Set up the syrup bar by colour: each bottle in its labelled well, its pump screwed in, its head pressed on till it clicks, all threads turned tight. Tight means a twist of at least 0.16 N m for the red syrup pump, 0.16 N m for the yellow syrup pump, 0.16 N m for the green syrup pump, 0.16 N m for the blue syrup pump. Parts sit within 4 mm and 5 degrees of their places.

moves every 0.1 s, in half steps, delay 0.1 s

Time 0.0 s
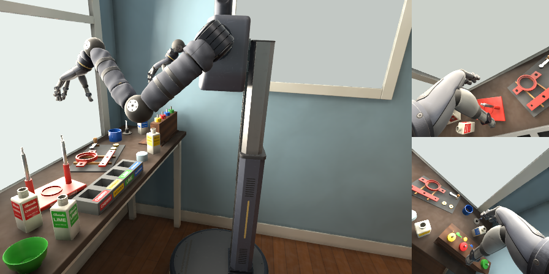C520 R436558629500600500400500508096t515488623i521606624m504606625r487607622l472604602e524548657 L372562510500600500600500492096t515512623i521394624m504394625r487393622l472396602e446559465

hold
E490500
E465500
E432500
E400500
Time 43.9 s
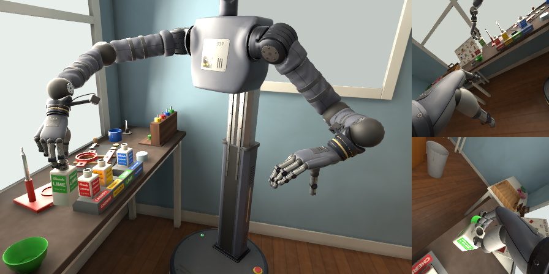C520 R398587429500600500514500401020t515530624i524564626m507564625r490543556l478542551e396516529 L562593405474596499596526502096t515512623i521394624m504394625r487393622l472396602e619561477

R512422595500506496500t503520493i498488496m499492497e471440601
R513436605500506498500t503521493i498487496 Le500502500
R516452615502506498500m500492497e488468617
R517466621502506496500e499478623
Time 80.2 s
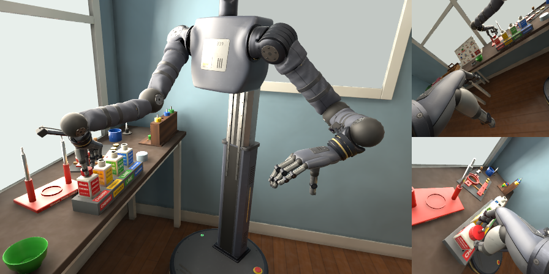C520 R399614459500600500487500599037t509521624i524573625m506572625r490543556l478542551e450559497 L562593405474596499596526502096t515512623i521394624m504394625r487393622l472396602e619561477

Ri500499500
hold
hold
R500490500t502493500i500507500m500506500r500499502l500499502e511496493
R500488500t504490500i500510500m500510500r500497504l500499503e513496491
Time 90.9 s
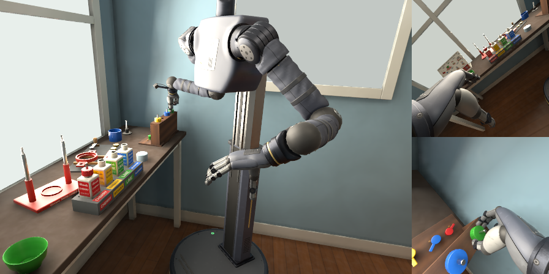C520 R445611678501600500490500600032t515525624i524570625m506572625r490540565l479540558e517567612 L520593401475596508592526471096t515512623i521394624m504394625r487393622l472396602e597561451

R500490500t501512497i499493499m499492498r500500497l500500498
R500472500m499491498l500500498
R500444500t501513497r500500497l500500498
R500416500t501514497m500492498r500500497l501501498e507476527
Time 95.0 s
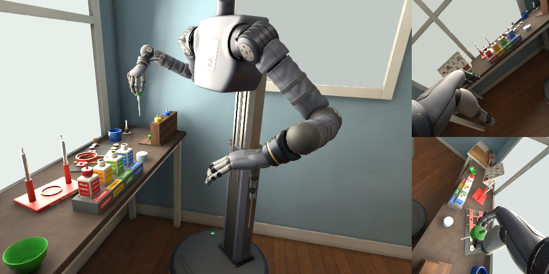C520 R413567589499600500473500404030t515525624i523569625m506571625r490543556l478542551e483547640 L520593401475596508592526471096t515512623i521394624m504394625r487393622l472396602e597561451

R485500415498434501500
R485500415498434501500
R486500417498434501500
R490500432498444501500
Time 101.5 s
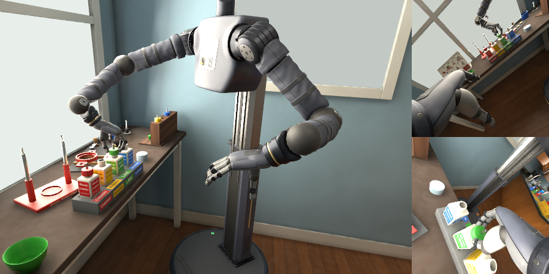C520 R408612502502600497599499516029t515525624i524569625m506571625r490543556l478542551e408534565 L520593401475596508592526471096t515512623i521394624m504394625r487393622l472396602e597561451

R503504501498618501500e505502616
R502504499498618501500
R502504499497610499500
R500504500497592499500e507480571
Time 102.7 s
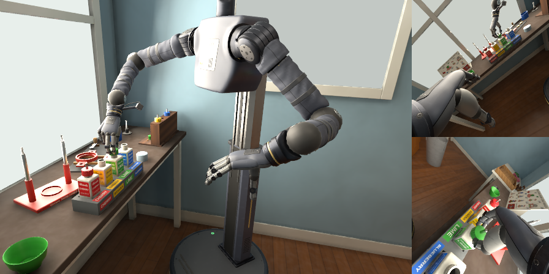C520 R409612501497600500488499401029t515525624i524569625m506571625r490543556l478542551e414535600 L521593401475596508592526471096t515512623i521394624m504394625r487393622l472396602e597561451

R497502497501578502500
R497504497501592502500
R497504497499610503500
R497504497499618503500
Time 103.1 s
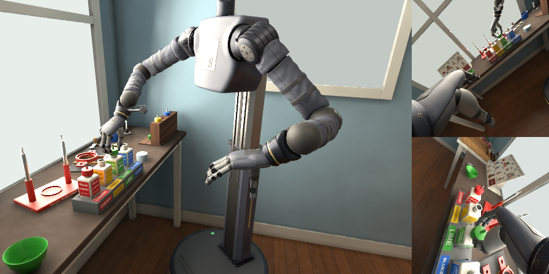C520 R409613501497600502432499427029t515525624i524568625m506571625r490543556l478542551e422551596 L521593401475596508592526471096t515512623i521394624m504394625r487393622l472396602e597561451

R495504498501620502500e537576410
R495504498503620501500
R497502499501616502500
R500502500501586502500e531538421
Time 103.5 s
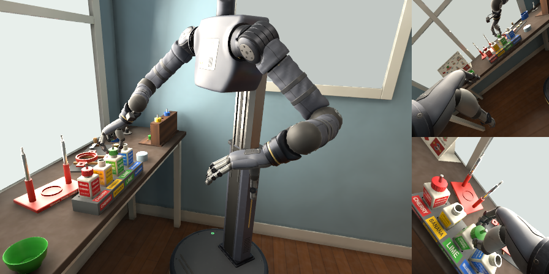C520 R408613501499600503400499506029t515525624i524568625m506571625r490543556l478542551e430566576 L521593401475596508592526471096t515512623i521394624m504394625r487393622l472396602e597560451

R500502500503552501500
R498502501502534499500
R498502501500532500500e501500471
R502502495500530500500e459464470
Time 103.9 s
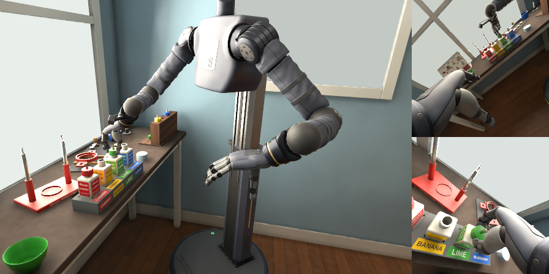C520 R408613501500600503410499544029t515525624i524568624m506571625r490543556l478542551e432568568 L521593401475596508592526471096t515512623i521394624m504394625r487393622l472396602e597561451

R499502498500530500500e426428469
R495502504502530499500e437432471
R497502503501534497500e458448468
R498502501499546498500e467450460
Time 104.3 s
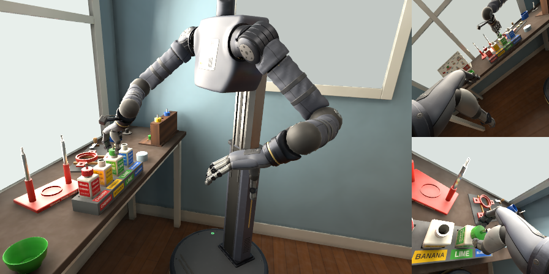C520 R408613501501600504422498563029t514525624i524568624m506571625r490543556l478542551e420555561 L520593401475596508592526471096t515512623i521394624m504394625r487393622l472396602e597561451

R498502501500552500500e475454458
R498500501500534500500
hold
R500500500499502498500
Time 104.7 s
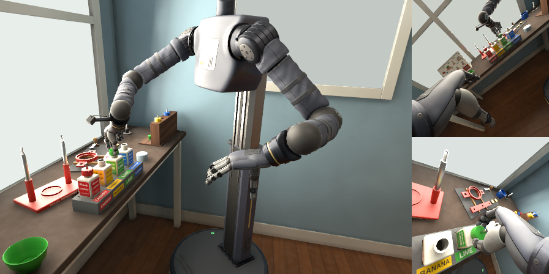C520 R408613501501600503443498582029t514525624i524568625m506571625r490543556l478542551e417549556 L521593401475596508592526471096t515512623i521394624m504394625r487393622l472396602e597560451

hold
R500502500t502515496i499494499m500491497
R500502500500502500500t501505499i500498500m500497499e497494497
R500502500500498500500t500499500i500501500m500501500e495492498
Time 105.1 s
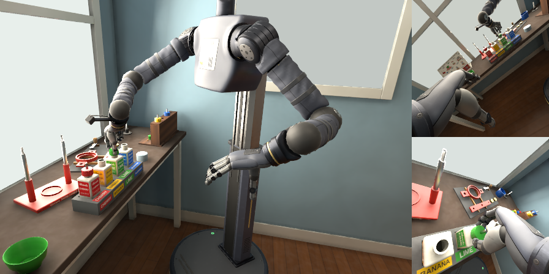C520 R408613501502600503443499582030t514525624i524569625m506571625r490543556l478542551e417549556 L521593401475596508592526471096t515512623i521394624m504394625r487393622l472396602e597560451

R500502500500474500500t500498500i500502500m500502500e489488509
R500500500500444500500t500497500i500503500m500503500
R500500500498418501500t500495500i500504500m500504500r500500501
R501498502498400501500t500493500i500505500m500504500r500497503l500499501e469458555
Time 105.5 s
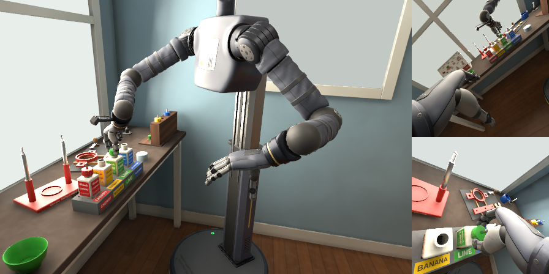C520 R408613501501600503423499563036t515522624i524572625m506574625r490543556l478542551e413545561 L520593401475596508592526471096t515512623i521394624m504394625r487393622l472396602e597561451

R503498503500394500500t500495500r500498506l501498505
R503498501499394498500i500503500r500499504l500498504e473446568
R501500502499392498500r500500503l501498506
R500500500497392499500r500500502e483442577
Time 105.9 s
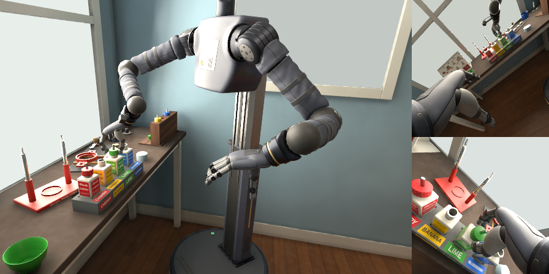C520 R408613501499600503401499490045t515517624i524576625m506578625r490540561l478540555e408534575 L521593401475596508592526471096t515512623i521394624m504394625r487393622l472396602e597561451

R501500502497392499500l501499504
R501498502499394498500r500500502e491438560
R498498501499394498500r500500502e490430537
R497500499498392496500r500500502
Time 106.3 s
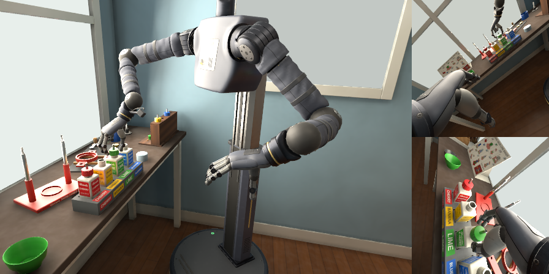C520 R409613501498600502439500421046t515517624i524577625m506578625r490540564l479539559e405521587 L520593401475596508592526471096t515512623i521394624m504394625r487393622l472396602e597561451

R499500498498392496500r500500502e478404450
R496496495497402499500
R490494498498436501500
R493496499500468500500
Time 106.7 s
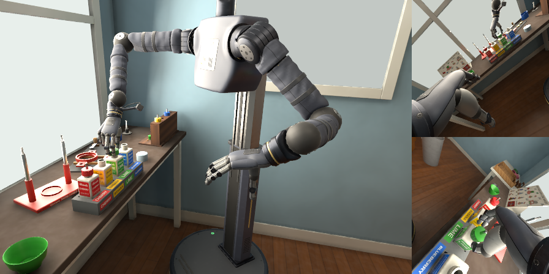C520 R409613501498600499512499401046t515516624i524577625m506578625r490540566l479539560e402503575 L520593401475596508592526471096t515512623i521394624m504394625r487393622l472396602e597561451

R499498498499480498500e499490477
R498498501499482498500e499502494
R499502503502482499500e500508504
R499502503502482499500
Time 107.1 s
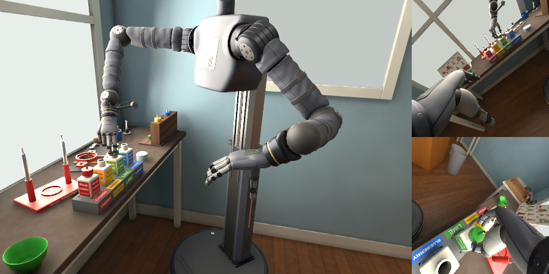C520 R409613501499600499525499403046t515516624i524577625m506578625r490540566l479539560e402502573 L521593401475596508592526471096t515512623i521394624m504394625r487393622l472396602e597561451

R497500499500482500500
R499500498500482500500
R502500499500482500500
R500500500500482500500
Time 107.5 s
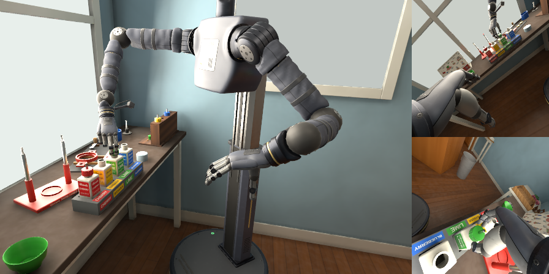C520 R408613501500600499538499407046t515516624i524577625m506578625r490540566l479539560e402503572 L520593401475596508592526471096t515512623i521394624m504394625r487393622l472396602e597561451

R500500500500482500500
R499500498500472500500e499514498 Le498500501
R501498497500438500500e500538496 Le498498501
R500498500500408500500e503558481
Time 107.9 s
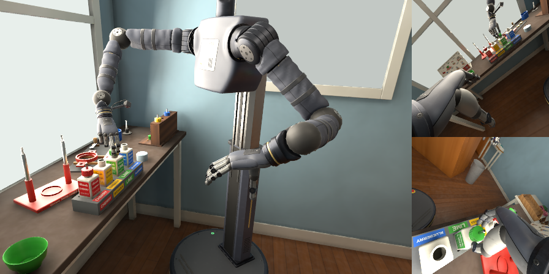C520 R409613501500600499556499417046t515516624i524577625m506578625r490540566l479539560e402507570 L520593401475596508592526471096t515512623i521394624m504394625r487393622l472396602e597561451

R499502503503394501500e507564460
R499502503503398501500
R500500500502418499500
R502498499502442499500
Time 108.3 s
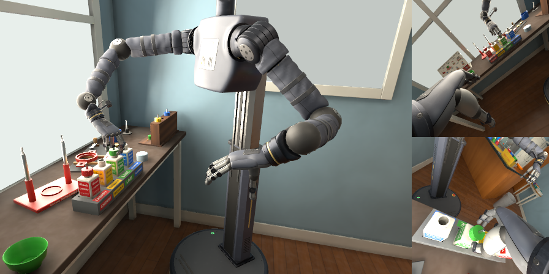C520 R408613501500600499597500477046t515516624i524577625m506578625r490540566l479539560e403517560 L520593401475597508592526471096t515512623i521394624m504394625r487393622l472396602e597561451

R503498501502468499500
hold
hold
hold
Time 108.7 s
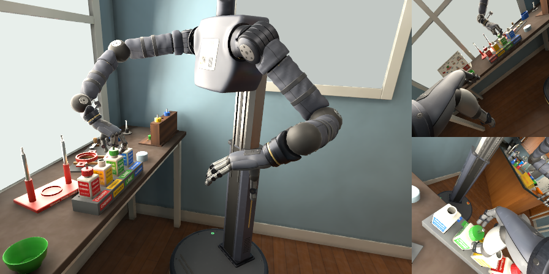C520 R408613501500600500600500497046t515516624i524577625m506578625r490540566l479539560e404517556 L521593401475596508592526471096t515512623i521394624m504394625r487393622l472396602e597561451

R499500498500498500500t500505500i500495500m500495500
Rt500511500i500489500m500489500
Rt500511500i500489500m500489500
R501500502500506500500t501502500i499500500m500499500
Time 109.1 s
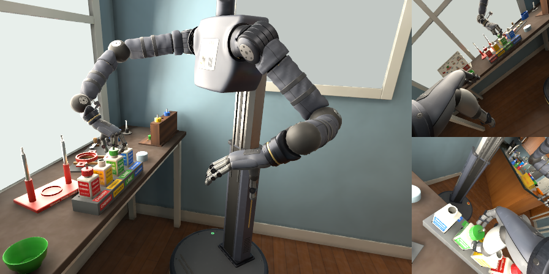C520 R408613501500600500600500498034t514522624i524571625m506570625r490540566l479539560e404517556 L520593401475596508592526471096t515512623i521394624m504394625r487393622l472396602e597561451

R501500502500528500500t502510498i499497499m500500499r500500498l500501498
R500500500500552500500t503519495i499493498m499496497r500500497l501500497
R500500500498578501500t503522494i499490498m499492497l501500497
R500500500498598501500t503522494i498486497m499489497r500500497l501500497
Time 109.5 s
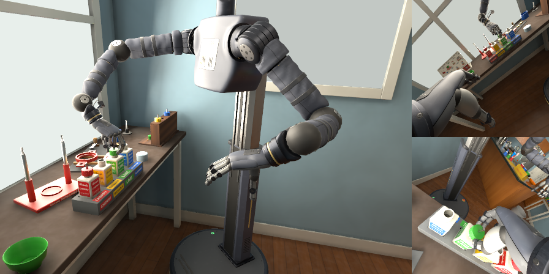C520 R408613501500600501596500471030t514525624i524571625m506570624r490540563l479539557e403516565 L520593401475596508592526471096t515512623i521394624m504394625r487393622l472396602e597561451

R500500500500606500500r500500497
R500500500500608500500m500490497l500500498
R499500498498608501500r500501497l500500498
R500500496497602499500
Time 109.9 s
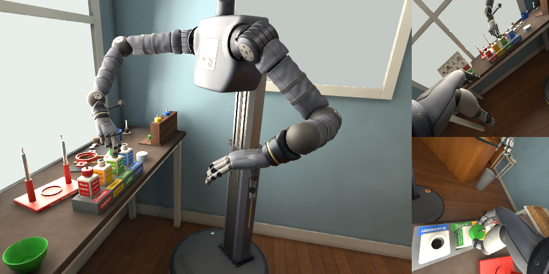C520 R408613501500600501547500412029t514525624i523570625m506568624r490540560l479539555e402508577 L520593401475596508592526471096t515512623i521394624m504394625r487393622l472396602e597561451

R500498496497574499500r500501497l500501498
R497500499501544502500e499470472
R497500499501530502500e500498500
R498500501501526502500r500501499l500501499
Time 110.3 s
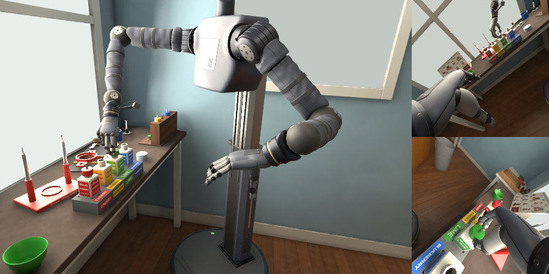C520 R408613501500600500501500400029t514525624i523570625m506568624r490541557l479540552e402501573 L521593401475596508592526471096t515512623i521394624m504394625r487393622l472396602e597561451

R499502503500526500500
R500500500500526500500
R500500500500526500500r500501499l500501499e500512511
R499500498500526500500
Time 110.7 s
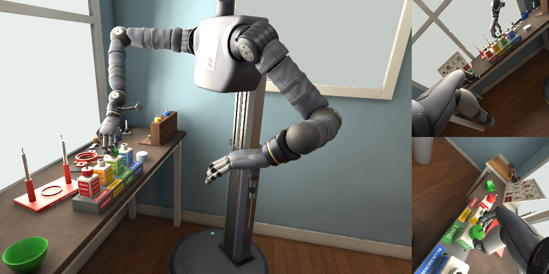C520 R408613501500600500481500402029t514525624i523570625m506568624r490542557l478541552e402503574 L520593401475597508592526471096t515512623i521394624m504394625r487393622l472396602e597561451

R499500498498546501500e503540527
R501500497498578501500e508574543
R499502503500600500500
R497502503500608500500
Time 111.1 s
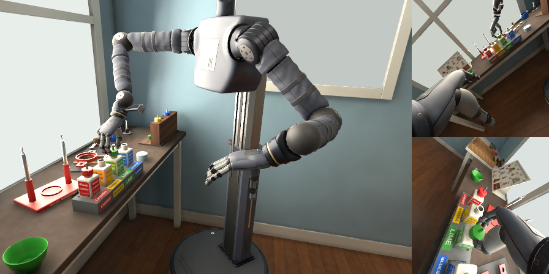C520 R408613501500600500441500420029t514525624i523570625m506568624r490543556l478542551e403515580 L520593401475596508592526471096t515512623i521394624m504394625r487393622l472396602e597561451

R499502498500608500500e508562453
R500500496500608500500
R499500498501610502500e514554431
R500502500501610502500
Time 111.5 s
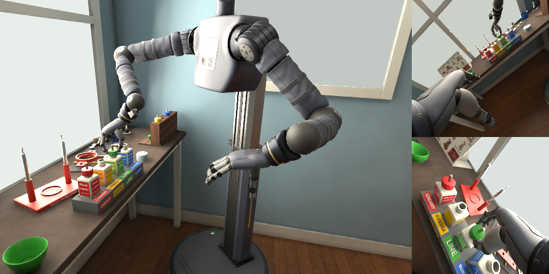C520 R408613501501600500401501487029t514525624i523570625m506568624r490543556l478542551e405528568 L521593401475597508592526471096t515512623i521394624m504394625r487393622l472396602e597561451

R500502500501608502500e521550434
R500502500501608502500
R499502498500596500500
R499502498500576500500e520528465
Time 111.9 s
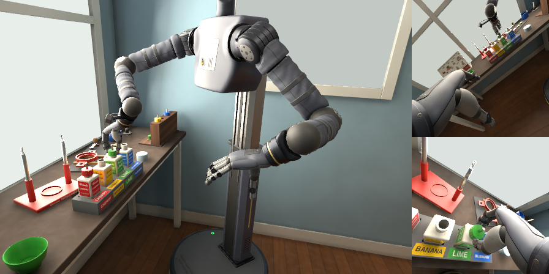C520 R408613502500600500422500562029t514525624i523570625m506568624r490543556l478542551e410538557 L521593401475596508592526471096t515512623i521394624m504394625r487393622l472396602e597561451

R499500498500548500500
R499500498500520500500m500492498
hold
hold
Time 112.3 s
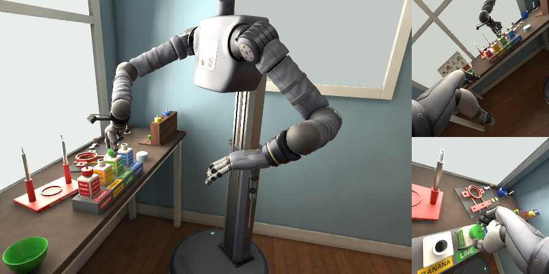C520 R408613501500600500443500582029t514525624i523570625m506568625r490543556l478542551e412540554 L520593401475597508592526471096t515512623i521394624m504394625r487393622l472396602e597561451

hold
hold
hold
R499502498
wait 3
R500502500498504501500t502510498i499494499m500496499
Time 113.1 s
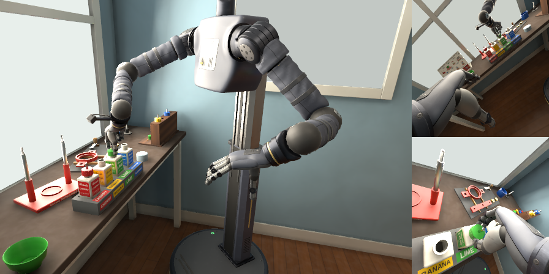C520 R408613501500600500443500582029t514525624i523570625m506568625r490543556l478542551e412540554 L521593401475596508592526471096t515512623i521394624m504394625r487393622l472396602e597561451

R500502500498500501500t500499500i500501500m500501500
R499502498500476500500t500498500i500502500m500502500
R497502499500448500500t500498500i500503500m500503500
R498500501500420500500t500497500i500504500m500504500e479466531
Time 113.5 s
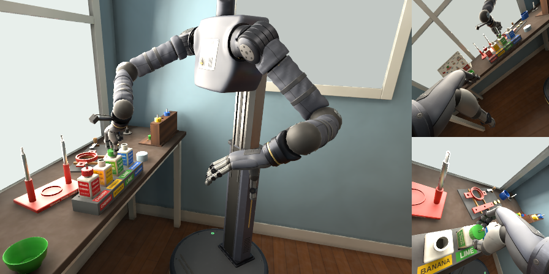C520 R408614501500600500429500571034t514522624i524573625m506571625r490543556l478542551e411539556 L521593401475596508592526471096t515512623i521394624m504394625r487393622l472396602e597561451

R498498501500402500500t500494500i500505500m500506500r500499502l500499502
R500498500500394500500t501494500m500506500r500499504l500499503e475450552
R500500500500392500500t501496500i500502500r500497505l501498506
R500500500499392498500r500499506l500499504e481446567
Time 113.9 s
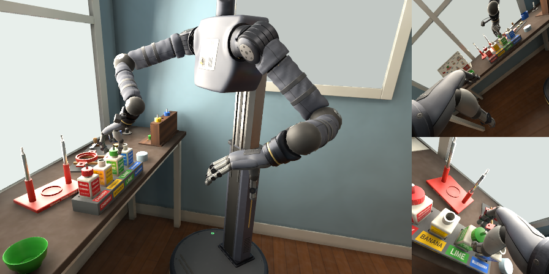C520 R407613501499600500400499501046t514517624i524577625m506577625r490541560l478540554e406529567 L521593401475596508592526471096t515512623i521394624m504394625r487393622l472396602e597561451

R500500500499394498500l500500503
R500498500500394500500r500501503l500500502
R503500501500392500500r500500502e500466570
R501500502499392498500r500500502e501466558
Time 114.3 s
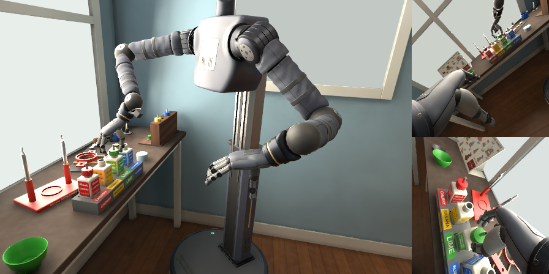C520 R408614501500600501430501429047t515516624i524577625m506578625r490541564l478540558e404519581 L520593401475596508592526471096t515512623i521394624m504394625r487393622l472396602e597561451

R497498499497392499500l501500501e494444511
R498498496497394499500
R498498494498398501500
R496496495498420501500l500499501e493444429
